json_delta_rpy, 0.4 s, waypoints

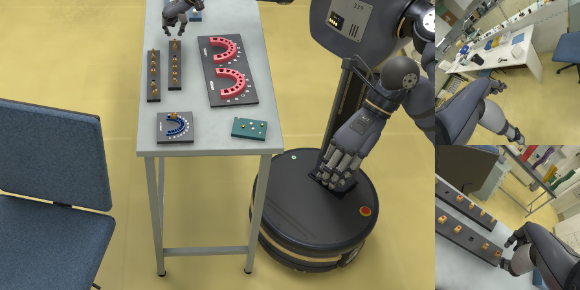R 270 -573 56, 0 -1 -100, 76 -65 0, 12, tips 15 28 124, 16 66 126, 7 44 74, -10 40 66, -21 39 60. L 533 298 334, 0 0 -100, -100 0 0, 96, tips 15 12 123, 21 -106 124, 4 -106 125, -13 -107 122, -28 -104 102. Base. Camera 1223 611 1178, -47 -46 -75, -73 69 3

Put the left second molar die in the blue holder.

{"right": {"position": {"x": 4.0, "y": 5.4, "z": -26.7}, "rotation": {"roll": 0.0, "pitch": 0.0, "yaw": 0.1}, "thumb": {"thumb_x": 0.0, "thumb_y": -0.2, "thumb_z": 0.0}, "index": {"index_x": -0.1, "index_y": -0.1, "index_z": 0.0}, "middle": {"middle_x": 0.1, "middle_y": 0.2, "middle_z": -0.7}, "ring": {"ring_x": -0.1, "ring_y": -0.1, "ring_z": 0.0}, "little": {"little_x": 0.3, "little_y": 0.0, "little_z": 0.0}}, "left": {"position": {"x": 0.2, "y": 0.1, "z": -0.2}}, "base": {"forward": 0.2, "left": 0.0, "turn_left": 0.0}}
